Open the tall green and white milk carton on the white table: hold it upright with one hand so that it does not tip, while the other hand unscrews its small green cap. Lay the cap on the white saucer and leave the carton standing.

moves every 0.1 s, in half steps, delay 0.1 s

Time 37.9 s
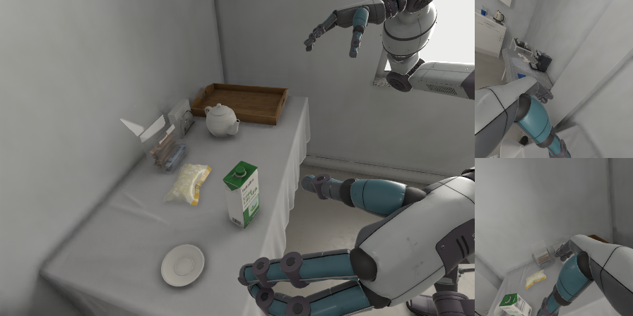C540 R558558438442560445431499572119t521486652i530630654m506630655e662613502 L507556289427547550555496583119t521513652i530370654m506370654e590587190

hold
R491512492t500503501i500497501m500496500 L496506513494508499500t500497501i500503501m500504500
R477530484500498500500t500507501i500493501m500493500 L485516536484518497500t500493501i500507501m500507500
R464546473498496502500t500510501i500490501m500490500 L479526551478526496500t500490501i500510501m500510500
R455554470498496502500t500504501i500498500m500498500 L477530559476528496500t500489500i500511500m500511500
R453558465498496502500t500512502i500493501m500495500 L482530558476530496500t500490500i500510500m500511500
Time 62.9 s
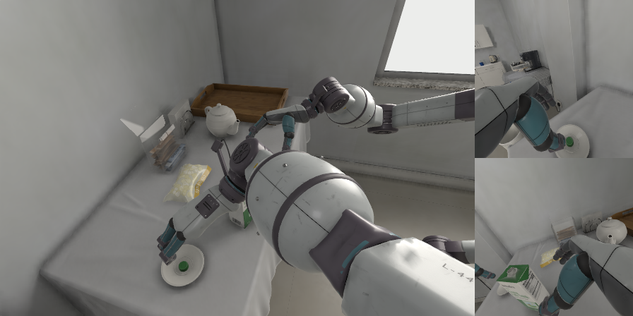C540 R508618400455562436418500557101t522497653i530618655m505618655e636648473 L454621328457590508560521577070t521487653i530397654m506397654e547551247

hold
hold
hold
hold
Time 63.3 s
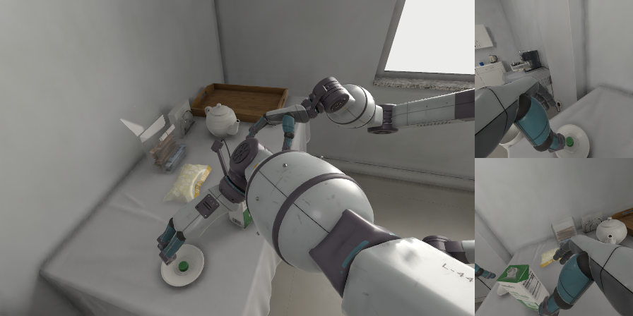C540 R508618400455562436418500557101t522497653i530618655m505618655e636648473 L454621328457590508560521577070t521487653i530397654m506397654e547551247

done
